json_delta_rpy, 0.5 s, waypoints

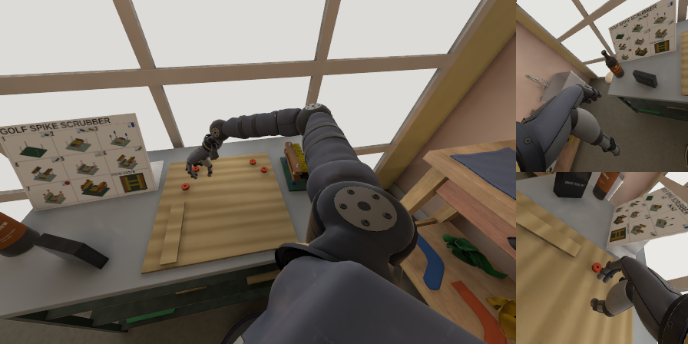R 597 -329 87, 1 -2 -100, 73 68 -1, 41, tips 15 19 124, 24 75 125, 6 75 125, -10 40 66, -21 39 59. L 401 303 462, 0 0 -100, -100 0 0, 96, tips 15 12 123, 21 -106 124, 4 -106 125, -13 -107 122, -28 -104 102. Base. Head -52 44. Camera 100 -65 604, 44 -57 -70, -79 -61 0

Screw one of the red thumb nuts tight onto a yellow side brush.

{"right": {"position": {"x": 57.4, "y": 63.8, "z": -30.5}, "rotation": {"roll": 0.9, "pitch": 0.1, "yaw": 0.4}, "thumb": {"thumb_x": 0.0, "thumb_y": -0.3, "thumb_z": 0.0}, "index": {"index_x": 0.0, "index_y": 0.1, "index_z": 0.0}, "middle": {"middle_x": 0.0, "middle_y": 0.1, "middle_z": 0.0}, "ring": {"ring_x": 0.0, "ring_y": 0.0, "ring_z": 0.3}, "little": {"little_x": -0.5, "little_y": -0.1, "little_z": -0.6}}, "left": {"position": {"x": 0.0, "y": 0.3, "z": -0.2}, "rotation": {"roll": -0.1, "pitch": 0.0, "yaw": 0.0}}}
